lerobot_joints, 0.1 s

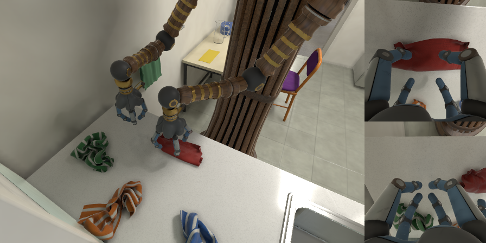R joints -104 -31 92 103 31 -102 -34, 573 -343 999, 0 0 -100, 60 80 0, 30, tips 0 -25 179, 25 0 178, 0 25 179, -25 0 178. L joints -65 21 39 87 -14 -103 -9, 558 -100 974, 0 1 -100, -83 55 0, 100, tips 0 60 179, 59 0 179, 0 -60 179, -59 0 179. Torso joints 637. Camera 936 250 1701, -53 -40 -75, -61 79 0
{"right_j1.pos": -103.5, "right_j2.pos": -30.5, "right_j3.pos": 91.8, "right_j4.pos": 103.3, "right_j5.pos": 31.1, "right_j6.pos": -102.2, "right_j7.pos": -34.3, "right_grip.pos": 15, "right_thumb_x.pos": 0.0, "right_thumb_y.pos": -25.0, "right_thumb_z.pos": 178.7, "right_index_x.pos": 25.3, "right_index_y.pos": 0.0, "right_index_z.pos": 178.3, "right_middle_x.pos": 0.0, "right_middle_y.pos": 24.7, "right_middle_z.pos": 178.8, "right_ring_x.pos": -24.7, "right_ring_y.pos": 0.2, "right_ring_z.pos": 178.4, "left_j1.pos": -64.8, "left_j2.pos": 20.8, "left_j3.pos": 38.9, "left_j4.pos": 86.5, "left_j5.pos": -13.5, "left_j6.pos": -102.6, "left_j7.pos": -8.8, "left_grip.pos": 51, "left_thumb_x.pos": 0.0, "left_thumb_y.pos": 60.1, "left_thumb_z.pos": 179.1, "left_index_x.pos": 59.4, "left_index_y.pos": 0.2, "left_index_z.pos": 178.8, "left_middle_x.pos": 0.0, "left_middle_y.pos": -59.7, "left_middle_z.pos": 178.8, "left_ring_x.pos": -59.4, "left_ring_y.pos": -0.3, "left_ring_z.pos": 179.0, "t1.pos": 636.9}

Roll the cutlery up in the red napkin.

{"right_j1.pos": -103.5, "right_j2.pos": -30.5, "right_j3.pos": 91.8, "right_j4.pos": 103.3, "right_j5.pos": 31.1, "right_j6.pos": -102.2, "right_j7.pos": -34.3, "right_grip.pos": 16, "right_thumb_x.pos": 0.0, "right_thumb_y.pos": -24.9, "right_thumb_z.pos": 178.7, "right_index_x.pos": 25.2, "right_index_y.pos": 0.0, "right_index_z.pos": 178.4, "right_middle_x.pos": 0.1, "right_middle_y.pos": 25.0, "right_middle_z.pos": 179.1, "right_ring_x.pos": -25.2, "right_ring_y.pos": -0.1, "right_ring_z.pos": 179.3, "left_j1.pos": -64.3, "left_j2.pos": 20.9, "left_j3.pos": 38.8, "left_j4.pos": 84.9, "left_j5.pos": -13.5, "left_j6.pos": -101.1, "left_j7.pos": -8.8, "left_grip.pos": 51, "left_thumb_x.pos": 0.0, "left_thumb_y.pos": 60.2, "left_thumb_z.pos": 179.1, "left_index_x.pos": 59.5, "left_index_y.pos": 0.2, "left_index_z.pos": 178.7, "left_middle_x.pos": 0.0, "left_middle_y.pos": -59.3, "left_middle_z.pos": 178.7, "left_ring_x.pos": -59.6, "left_ring_y.pos": -0.3, "left_ring_z.pos": 178.9, "t1.pos": 636.8}
